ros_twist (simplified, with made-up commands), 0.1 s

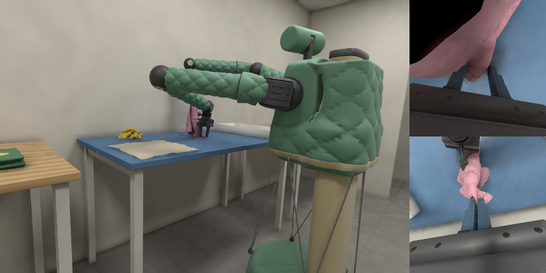R 863 56 1107, -9 0 -100, 0 100 0, 3. L 734 30 817, 20 -7 -98, -34 -94 0, 40. Base. Camera -431 1152 1040, 71 -69 -14, -69 -72 4

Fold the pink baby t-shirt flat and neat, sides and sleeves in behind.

right_twist: {linear: {x: 0.000, y: 0.000, z: 0.000}, angular: {x: 0.00, y: 0.00, z: 0.00}}
right_gripper: {position: 0.000}
left_twist: {linear: {x: 0.000, y: 0.000, z: 0.000}, angular: {x: 0.00, y: 0.00, z: 0.00}}
left_gripper: {position: 0.036}
cmd_vel: {linear: {x: 0.000, y: 0.000}, angular: {z: 0.00}}
